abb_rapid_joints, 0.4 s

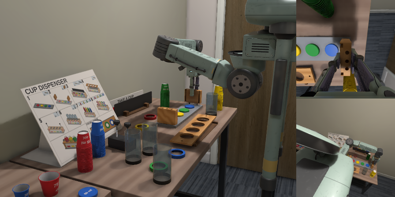R joints 5 107 95 94 73 84 -95, 557 -424 85, 0 0 -100, -4 -100 0, 24. Torso joints 618. Base. Camera 44 1181 507, 42 -87 -26, -90 -44 -1
MoveAbsJ [4.7,106.9,95.1,93.9,73.3,84.1,-94.7], vmax, fine, tool0;
g_MoveTo 24.0;
Set_torso [618.2];
Set_base [0.0,0.0,0.0];

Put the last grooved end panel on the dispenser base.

MoveAbsJ [5.0,105.5,96.6,94.2,74.8,82.6,-94.9], vmax, fine, tool0;
g_MoveTo 14.2;
Set_base [0.0,-0.1,0.0];
